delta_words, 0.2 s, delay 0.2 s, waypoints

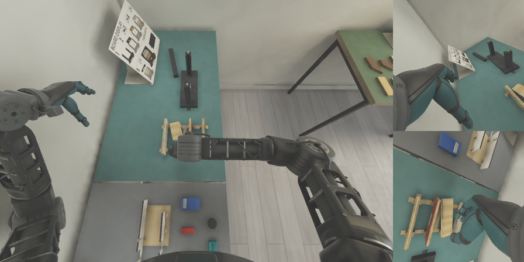R -62 609 197, 0 64 77, -52 65 -55, 38, tips 15 20 124, 21 73 125, 4 73 126, -12 74 122. L -359 421 253, 5 100 6, 10 5 -99, 96, tips 15 12 123, 21 -106 124, 4 -106 125, -13 -107 122. Base. Camera 791, 0 93 37, 100 0 0

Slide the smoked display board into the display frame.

R left 3 down 11 near 46 tipaway 9 ccw 30 tipright 23t500500500i499500500m500500500r500500500 L right 0 B501500500
